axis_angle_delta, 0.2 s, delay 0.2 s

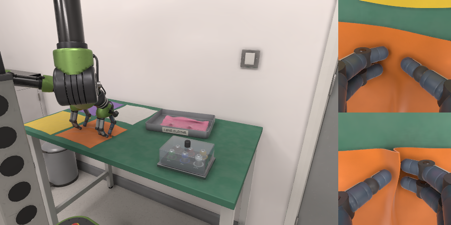R 302 -41 16, 0 0 -100, -100 -5 0, 10, tips 0 -12 144, 12 16 145, -12 14 145. L 294 142 16, 0 0 -100, 100 5 0, 17, tips 0 16 144, 12 -16 145, -12 -21 145. Base. Camera -320 -807 469, 78 52 -35, 55 -83 0

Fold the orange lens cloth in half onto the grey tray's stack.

right position: 0.1 0.0 -0.3; rotation: 0.13 -0.74 -0.66 0.1; gripper: 0.0; thumb: 0.0 0.7 -0.2; index: 0.0 -0.7 -0.1; middle: 0.0 -0.7 -0.1
left position: 0.1 0.0 -0.3; rotation: 0.41 -0.70 0.58 0.2; gripper: 0.0; thumb: 0.0 -1.8 -0.7; index: 0.0 1.6 -0.5; middle: 0.0 1.8 -0.4
base: 0.0 0.0 0.0
